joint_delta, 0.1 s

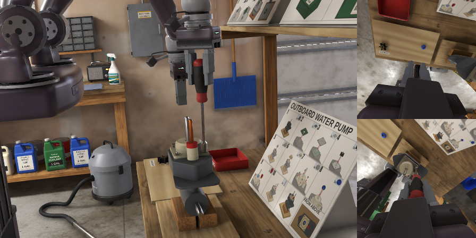R joints -9 15 26 93 -1 46 -41, 446 -131 390, -1 -1 -100, 77 -64 0, 33. L joints -1 30 24 101 0 25 1, 437 184 284, 0 0 -100, 1 -100 0, 19. Torso joints 990. Base. Camera 267 -1110 533, 12 97 -23, 99 -14 -7

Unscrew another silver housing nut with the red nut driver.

R499499500501502499215467 L500500500500500500500500 B500500500
